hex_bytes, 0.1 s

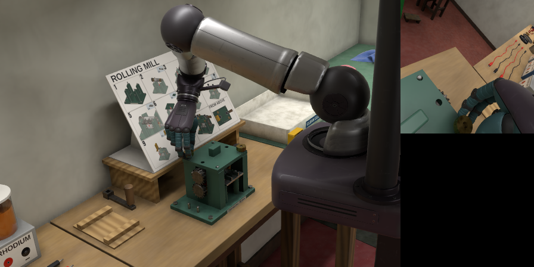R -73 639 1266, 0 100 0, -34 0 -94, 19, tips 15 28 124, 24 63 125, 6 63 125, -10 40 64, -21 39 57. Camera 798, -3 42 91, 100 6 0

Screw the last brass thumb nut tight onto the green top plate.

8008008008007FF98EF418008008007FF7F07FE8008008008017FA7F48067FC7F1
